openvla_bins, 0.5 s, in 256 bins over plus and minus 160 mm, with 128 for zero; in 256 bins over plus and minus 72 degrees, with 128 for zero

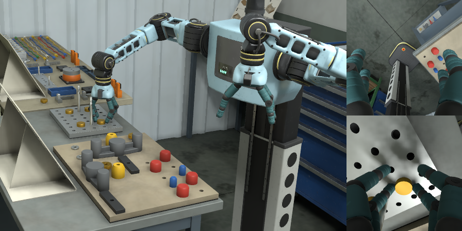R -272 5 2230, -5 94 35, 99 10 -12, 39, tips 19 -28 131, 19 28 132, -19 21 135, -19 -23 135. L 187 -5 1475, -5 94 35, -97 -12 20, 112, tips 19 66 131, 19 -66 131, -19 -66 131, -19 66 131. Base. Camera 831, 5 -94 -35

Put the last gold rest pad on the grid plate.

129 91 114 128 129 128 91 128 128 128 128 128 128 128 136 126 128 120 126 128 128 128 128 128 128 255 128 128 128 128 128 128 128 128 128 128 128 128 128 128 128
